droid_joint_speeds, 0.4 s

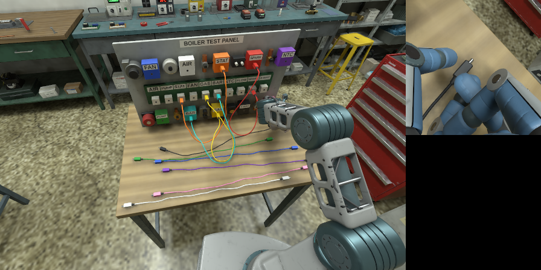R joints 58 -83 50 81 42 24 154, 701 -118 37, 48 -45 -75, -84 -47 -25, 6, tips 0 -39 157, -23 0 98, 0 -14 135, -1 0 151. Torso joints 589. Base. Head 9 50. Camera 16 175 697, 64 10 -76, 15 -99 0

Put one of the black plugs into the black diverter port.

[0.01, 0.00, 0.11, 0.02, -0.06, -0.12, 0.07, 0.94, 0.000, 0.000, 0.000, 0.000, 0.000, 0.000, 0.000, 0.000, 0.000, 0.000, 0.000, 0.000, 0.000, 0.000, 0.000, 0.000, 0.00, 0.00]
